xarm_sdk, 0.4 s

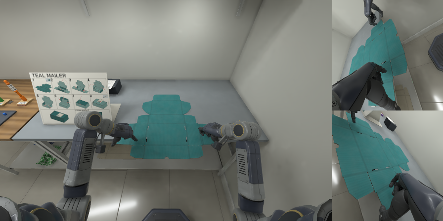R 462 -211 830, 3 -6 -100, 82 57 0, 35, tips 16 11 117, 16 79 110, 6 44 74, -10 40 66, -22 39 60. L 444 209 838, 9 21 -97, -35 92 16, 71, tips 15 12 123, 15 -103 125, 6 -44 74, -10 -40 66, -22 -39 60. Base. Camera 114 1 1396, 71 0 -71, 1 -100 0
right.set_servo_cartesian([462.3, -211.1, 830.5, -179.7, 3.8, 124.7])
right.set_gripper_position(314)
right.move_thumb(15.7, 10.8, 116.9)
right.move_index(15.5, 78.9, 109.9)
right.move_middle(6.1, 43.5, 74.5)
right.move_ring(-10.0, 40.1, 66.1)
right.move_little(-21.5, 39.1, 59.7)
left.set_servo_cartesian([443.6, 209.1, 837.7, 170.5, 9.0, -160.5])
left.set_gripper_position(625)
left.move_thumb(15.1, 12.3, 123.0)
left.move_index(15.2, -102.9, 124.6)
left.move_middle(6.4, -43.8, 74.4)
left.move_ring(-10.0, -40.2, 66.3)
left.move_little(-21.6, -39.1, 59.8)
base.move(0.0, 0.0, 0.0)

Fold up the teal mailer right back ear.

right.set_servo_cartesian([521.7, -197.4, 833.7, -192.5, 3.9, 133.8])
right.set_gripper_position(260)
right.move_thumb(15.3, 16.3, 108.3)
right.move_index(16.0, 77.1, 107.8)
right.move_middle(6.1, 43.5, 73.9)
right.move_ring(-10.0, 40.1, 65.7)
right.move_little(-21.1, 38.9, 59.8)
left.set_servo_cartesian([450.0, 125.2, 840.5, 171.6, 1.3, -168.1])
left.set_gripper_position(626)
left.move_thumb(15.0, 12.0, 123.1)
left.move_index(15.5, -105.6, 123.9)
left.move_middle(6.6, -43.9, 74.7)
left.move_ring(-10.3, -40.0, 67.1)
left.move_little(-20.6, -38.3, 59.9)
base.move(0.1, 0.0, 0.0)
